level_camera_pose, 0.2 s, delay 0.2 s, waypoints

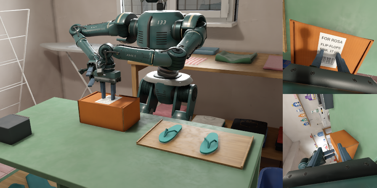R -276 414 1439, -10 22 -97, 4 98 21, 50. L -162 443 1258, -3 100 -3, -89 -1 46, 40. Base. Camera 565, -1 33 95, 100 3 0
R431603610490522403504598521050 L460611564497600497411499546040 B500500500

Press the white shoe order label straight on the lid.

L460612564498600497411500546040 B499500500
